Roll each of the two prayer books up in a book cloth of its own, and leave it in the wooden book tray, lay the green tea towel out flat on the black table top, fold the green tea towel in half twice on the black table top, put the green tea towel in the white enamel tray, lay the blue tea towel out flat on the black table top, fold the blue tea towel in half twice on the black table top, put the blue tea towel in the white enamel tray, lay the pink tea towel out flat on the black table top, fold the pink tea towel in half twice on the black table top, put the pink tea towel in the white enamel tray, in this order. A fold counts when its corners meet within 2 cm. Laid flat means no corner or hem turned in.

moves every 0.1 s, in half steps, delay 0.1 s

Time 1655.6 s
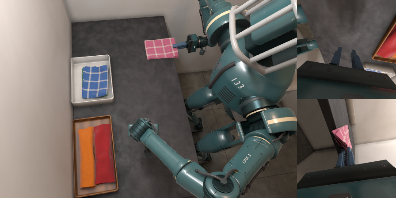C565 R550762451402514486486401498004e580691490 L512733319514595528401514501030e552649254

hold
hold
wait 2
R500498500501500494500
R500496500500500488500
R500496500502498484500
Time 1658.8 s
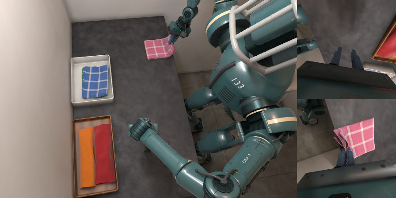C565 R544754451472595487405471488004e570630473 L512733319514595528401514501030e553649254

R478472499502502488500
R475470497502502488500
R475470497502502488500
R475470497501502490500
R477472497501502492500
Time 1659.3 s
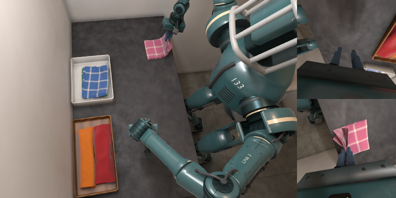C565 R538746450482598490403481489004e564620461 L512733319514595528401514501030e553649254

R479474497501502492500
R483480496499500492500e504486485
R488484500499500496500e514494502
R494492501502500498500e513498506
R498498500
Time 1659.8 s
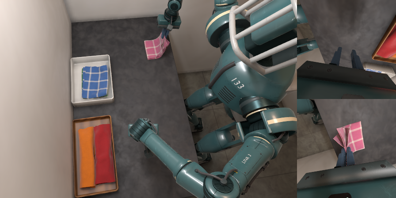C565 R534741450487599491402486489004e565616458 L512733319514595528401514501030e552649254

hold
hold
hold
hold
hold
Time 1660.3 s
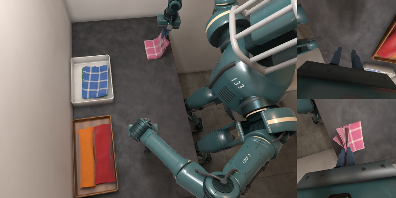C565 R534741450487599491402486489004e566616458 L512733319514595528401514501030e552649254

hold
hold
hold
Re512504513
Re519508522
R500500500e521510523
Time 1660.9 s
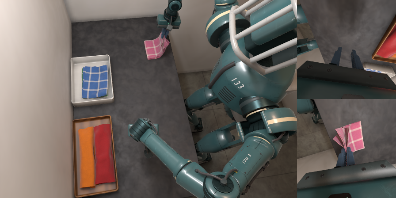C565 R534741450487599491402486489004e568617460 L512733319514595528401514501030e552649254

Re522512525
R500500498e526516529
Re533520532
Re540526539
Re544534544
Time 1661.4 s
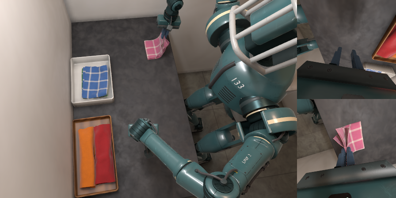C565 R534741450487599491402486489004e576622469 L512733319514595528401514501030e552649254

R500502498e545540546
Re546546544
Re548550542
Re546554540
R500500498500500498500e541556537
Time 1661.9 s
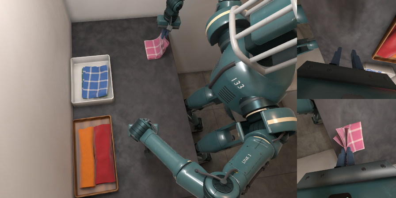C565 R534741450487599491402486489004e589635481 L512733319514595528401514501030e552649254

Re534556530
Re534554526
Re531554522
R500500500500498500500e529552518
Re524550515
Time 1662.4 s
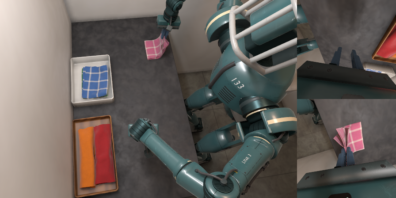C565 R534741450487599491402486489004e597650487 L512733319514595528401514501030e553649254

Re522548513
Re517548510
R500500498e515546508
Re509530505
hold
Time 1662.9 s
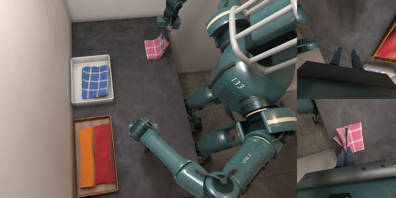C565 R534741450487599491402486489004e602661490 L512733319514595528401514501030e553649254

hold
hold
hold
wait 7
R496494499
R492488497500502498500
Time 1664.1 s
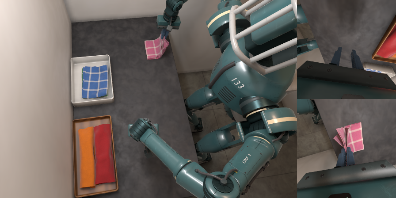C565 R534741450488599491401487489004e602661490 L512733319514595528401514501030e552649254

R488484498500504498500
R486480498499504496500
R483476496501506496500
R483476494501506496500
R481474495499506496500
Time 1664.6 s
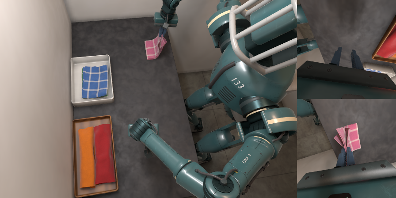C565 R530735449490599492401490494004e598664491 L512733319514595528401514501030e552649254

R479472495499506496500
R479470495501506496500
R477470495501506496500
R477470493501506496500
R477470493502508498500
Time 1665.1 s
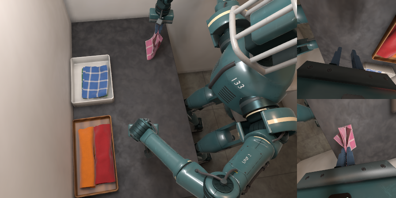C565 R525727447493600493400493499004e591667492 L512733319514595528401514501030e552649254

R475470493500508498500
R475470493499508496500
R475472493501508496500
R477476493502508498500
R477478491500510498500
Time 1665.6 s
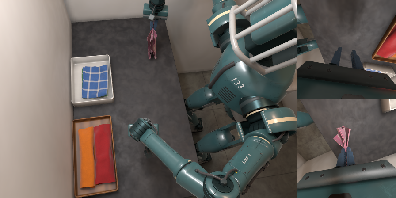C565 R517719445495600494400496508004e582672491 L512733319514595528401514501030e552649254

R475480491500510498500
R475482491500510500500
R476482489500512500500
R476482485500514500500
R474484483500514500500
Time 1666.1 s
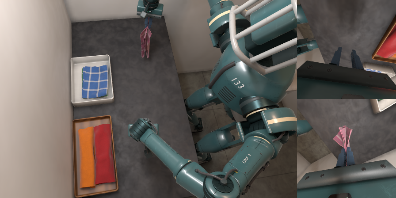C565 R511714442495600494402496519004e572676490 L512733319514595528401514501030e552649254

R473486481500514498500
R475484477500516498500
R474484475500518500500
R472484474500520500500
R472484472500520500500
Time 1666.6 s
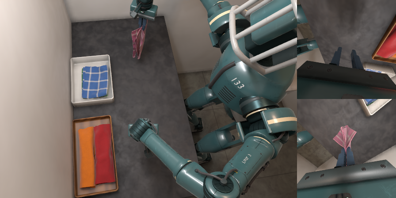C565 R504710436495600494406498533004e560679485 L512733319514595528401514501030e552649254

R472486472500520500500
R474486469500522498500
R473486467500522498500
R471488466500522500500e456498472
R471488466500522500500e463486477
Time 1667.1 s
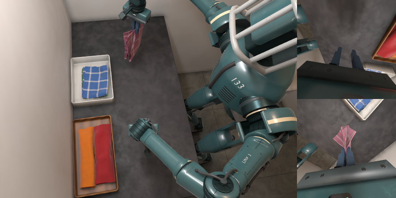C565 R497706427495600495414499551004e548681478 L512733319514595528401514501030e552649254

R471488466500522500500e464482477
R471486466500522500500e466484476
R471488464498522500500e464480471
R473490463498522500500e468478474
R471492464500522500500e470478472 Le500500500
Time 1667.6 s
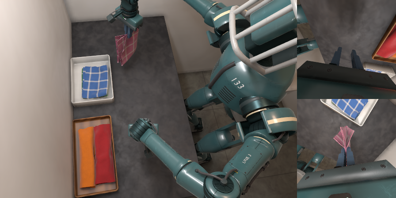C565 R489703418495600495427500568004e539676471 L512733319514595528401514501030e552649254

R471492464500522500500e467486468
R471492464500520500500e472488470
R471492466500520500500e471484468
R471494466498518500500e473480467
R471496466498518500500e478482471
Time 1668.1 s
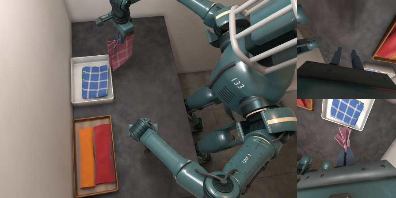C565 R481701408495600496441501581004e531671463 L512733319514595528401514501030e552649254

R471496466500518500500
R469496464500518500500
R467498462500518502500
R464498460500518502500
R464496457500518502500
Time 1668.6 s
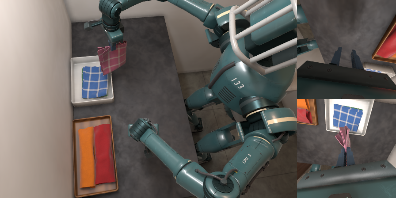C565 R472700398495600496455501590004e524669452 L512733319514595528401514501030e552649254

R463496455500520502500
R464498457501520504500
R462498457501518504500
R464498457499516504500
R466498458499516504500
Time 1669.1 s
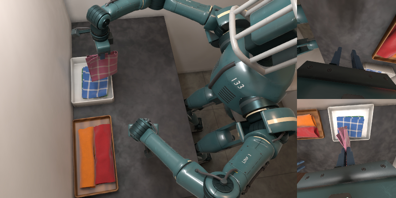C565 R462699384492600497473500596004e518667437 L512733319514595528401514501030e552649254

R469498462501516504500
R471498464500514502500
R475498467500512502500
R480498470500510502500
R483498476500506502500
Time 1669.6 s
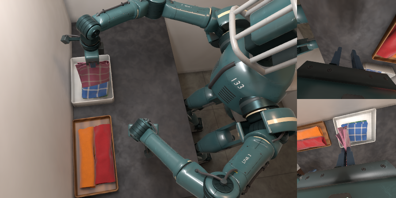C565 R455699376490600499484500599004e515665423 L512733319514595528401514501030e552649254

R487500480
R492504485498502502500
R496508488
R499506494500500500500
R500502498
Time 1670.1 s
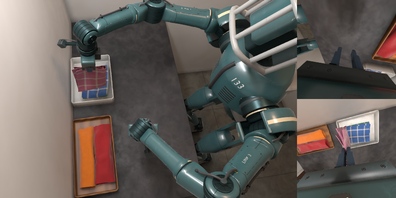C565 R453700372489599498485500599004e515665419 L512733319514595528401514501030e552649254

hold
R500500500
hold
hold
hold
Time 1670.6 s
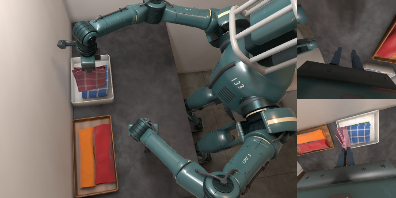C565 R453700372489599498485500599004e515665419 L512733319514595528401514501030e553649254

hold
hold
R497510496
R497522490
R496532488
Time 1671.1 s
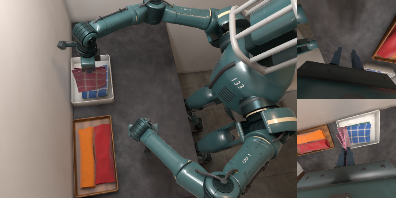C565 R453702371490599498485500599004e514667418 L512733319514595528401514501030e553649254

R497534490498500500500e495510497
R499536492
R499536494
R499536496498500500500
R498530498
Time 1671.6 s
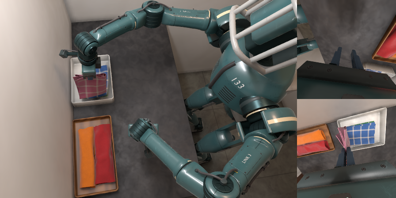C565 R452712369490599497485501599004e514671418 L512733319514595528401514501030e552649254

R500516500
hold
R500500500
hold
hold
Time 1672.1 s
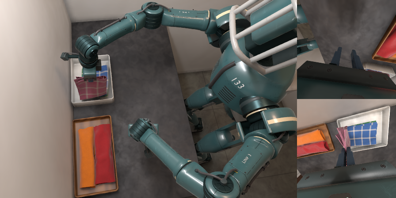C565 R452714369489599497485502599004e514672419 L512733319514595528401514501030e552649254

hold
hold
hold
hold
hold
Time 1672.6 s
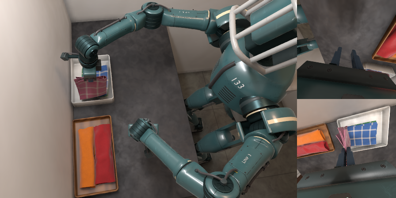C565 R452714369489599497485502599004e514672419 L512733319514595528401514501030e552649254

hold
hold
hold
R498502502498504498500
R497504506498508498500
R497504510498510498500
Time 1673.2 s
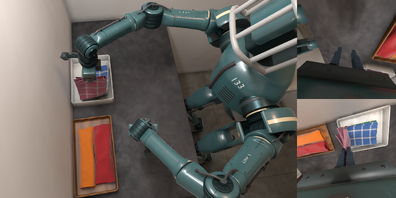C565 R452715369490599496488503599004e514672419 L512733319514595528401514501030e552649254

R498504512496510499500
R497506510496508499500
R495510511496504499500
R496514513494502499500
R498518514494502499500
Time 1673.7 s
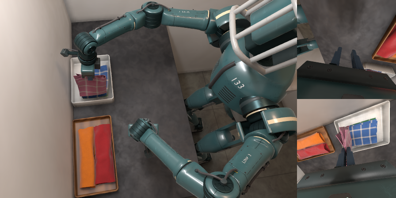C565 R451717373491599492493507600004e514674422 L512733319514595528401514501030e552649254

R498520514494500499500
R498520512492500499500
R498518514492500499500
R498516518492498499500
R497512521492498499500
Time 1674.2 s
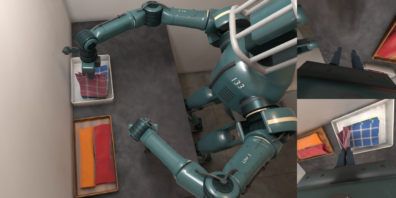C565 R450722378492599485493515599004e515678428 L512733319514595528401514501030e552649254

R497512523494498499500
R497514523494498499500
R497514523492498499500
R495516525490498499500
R496518527490498499500
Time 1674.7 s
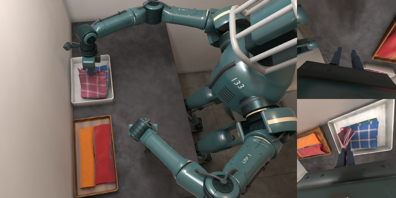C565 R449725383493597478491521597004e517682433 L512733319514595528401514501030e552649254

R496522529490498499500
R496524529490498497500
R496524529490498497500e509508521
R498526527490498499500
R496526527490500499500
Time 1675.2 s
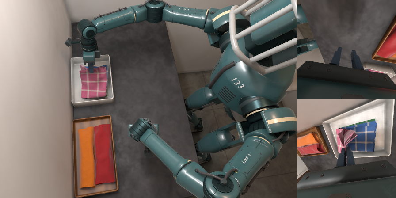C565 R448732391495595469489531595004e519685439 L512733319514595528401514501030e552649254

R496526527490500499500
R496526527492498499500
R497528525492498499500
R497528523492498501500
R499526520494498501500
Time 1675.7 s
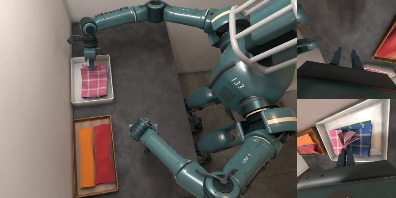C565 R447739398496592461488538592004e521690442 L512733319514595528401514501030e553649254

R500516512
hold
hold
hold
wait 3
R499506506498500498500
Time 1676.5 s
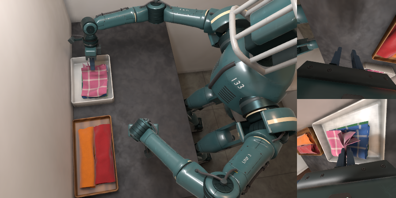C565 R447741399496592460488539591004e521691443 L512733319514595528401514501030e552649254

R498516514
R497524521496500501500
R497526521496500501500
R497524521496500501500
R496522519
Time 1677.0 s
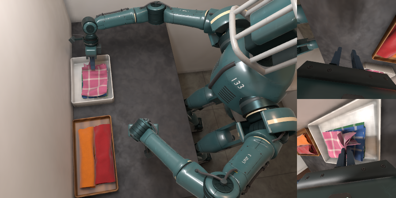C565 R446747404496590457488542590004e521693443 L512733319514595528401514501030e552649254

R498518516
R500516512
R499516510
R497514510
R497512508
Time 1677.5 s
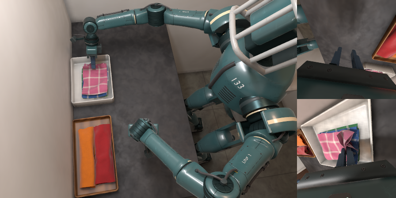C565 R446752408496590457488542590004e522695442 L512733319514595528401514501030e552649254

R499510506
R501508506
R499504504
R498502502
hold
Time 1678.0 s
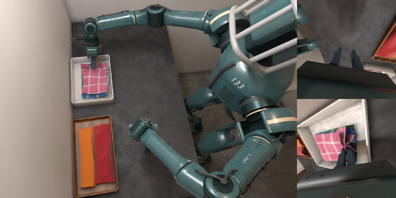C565 R445754409496590457488542590004e521696441 L512733319514595528401514501030e552649254

hold
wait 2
R502494498502500500500
R501488494506500499500
R501482492508500499500
R501478490510500499500
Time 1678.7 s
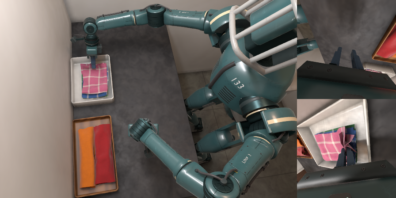C565 R445752408496591460488540591004e521694441 L512733319514595528401514501030e552649254

R501476490512500498500
R500474488512500498500
R500474486512500498500
R500474486512500500500
R502474484512500500500
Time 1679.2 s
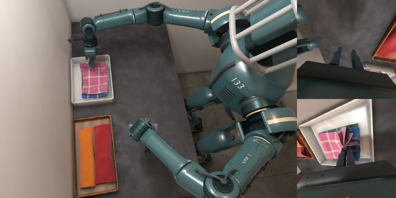C565 R446744405497596471488529595004e520690440 L512733319514595528401514501030e552649254

R502476482510500499500
R501476480510500499500
R501476480512502498500
R501474476512502498500e493476481
R502476473510502499500
